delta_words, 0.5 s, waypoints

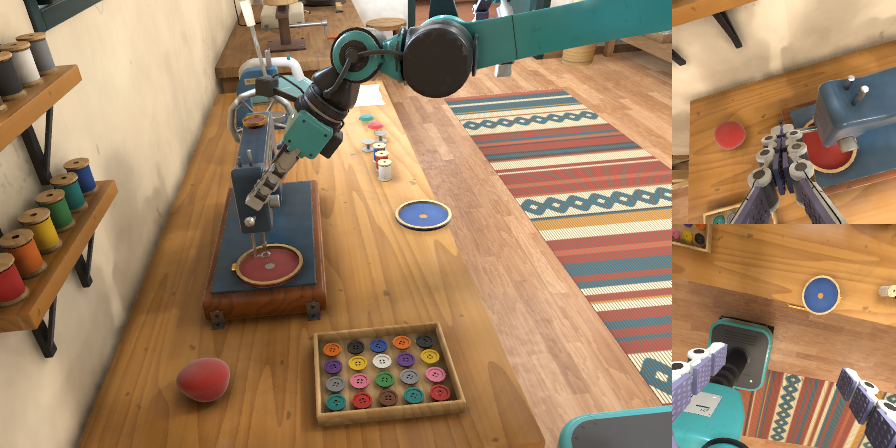R 239 265 896, 0 100 0, -6 0 100, 116. L -142 379 699, -63 77 1, 1 0 100, 0. Camera 611, -4 53 85, 100 7 0

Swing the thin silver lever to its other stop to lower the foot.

R right 1 tipaway 0 L left 8 down 1 near 1 tipleft 1
